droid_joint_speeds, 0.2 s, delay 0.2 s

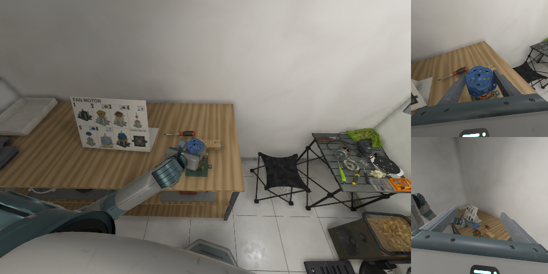R joints 21 39 36 125 -60 88 -4, 442 -312 1435, 35 93 -7, 89 -36 -27, 128. L joints 2 31 -36 137 -13 -77 -134, 529 189 1047, 84 -3 -54, -4 -100 1, 82. Torso joints 923. Base. Head 16 51. Camera 127 20 1643, 61 18 -77, 28 -96 0

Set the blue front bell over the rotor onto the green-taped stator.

[0.00, 0.00, 0.00, 0.00, 0.00, 0.00, 0.00, 0.00, -0.03, 0.01, -0.01, -0.05, -0.04, 0.07, 0.03, 0.44, 0.000, 0.000, 0.000, 0.00, 0.00, 0.00]
